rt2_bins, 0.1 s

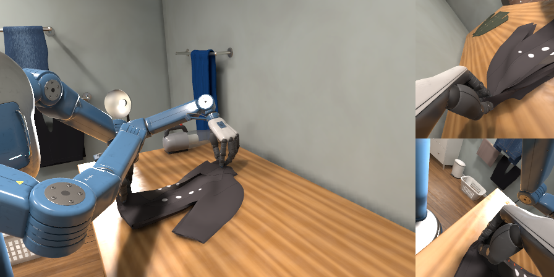R 263 347 56, -2 0 -100, -82 57 2, 3, tips 18 47 175, 28 70 178, 5 72 179, -17 70 173, -39 121 157. L 538 745 60, 2 -2 -100, -82 57 -2, 1, tips 26 -53 177, 36 -77 180, 6 -73 178, -16 -65 171, -39 -72 155. Camera 932 -525 572, -32 90 -29, 94 32 -5

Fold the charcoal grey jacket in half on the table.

0 132 123 132 128 128 128 255 128 128 128 128 128 128 128 128 128 128 128 128 128 128 128 132 122 133 128 126 127 255 128 128 128 128 128 128 128 128 128 128 128 128 128 128 128
